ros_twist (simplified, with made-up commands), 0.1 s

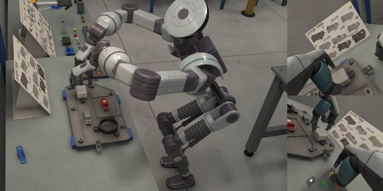R 702 -138 63, 0 0 -100, 82 58 0, 14, tips 21 34 153, 23 81 154, 8 55 93. L 719 73 114, -1 0 -100, -99 -15 1, 41, tips 21 -16 153, 22 -101 155, 8 -54 92. Base. Camera 717 1616 1348, -17 -75 -64, -98 14 10

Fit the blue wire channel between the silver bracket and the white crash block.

right_twist: {linear: {x: 0.000, y: 0.000, z: 0.000}, angular: {x: 0.00, y: 0.00, z: 0.00}}
right_gripper: {position: 0.014}
right_thumb: {thumb_x: 0.000, thumb_y: 0.000, thumb_z: 0.000}
right_index: {index_x: 0.000, index_y: 0.000, index_z: 0.000}
right_middle: {middle_x: 0.000, middle_y: 0.000, middle_z: 0.000}
left_twist: {linear: {x: 0.049, y: 0.063, z: 0.084}, angular: {x: 0.00, y: 0.00, z: 0.00}}
left_gripper: {position: 0.035}
left_thumb: {thumb_x: 0.000, thumb_y: 0.000, thumb_z: 0.000}
left_index: {index_x: 0.000, index_y: 0.000, index_z: 0.000}
left_middle: {middle_x: 0.000, middle_y: 0.000, middle_z: 0.000}
cmd_vel: {linear: {x: 0.000, y: 0.000}, angular: {z: 0.00}}
